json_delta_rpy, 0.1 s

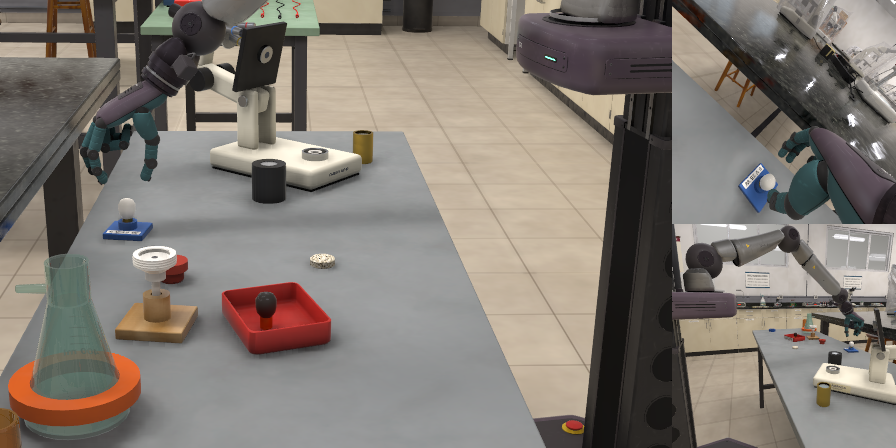R 772 1 97, 1 1 -100, 100 0 1, 46, tips 15 16 124, 23 77 125, 6 78 125, -10 40 66, -21 39 60. Camera 786 1500 529, -20 -92 -33, -98 21 1

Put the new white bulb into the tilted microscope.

{}
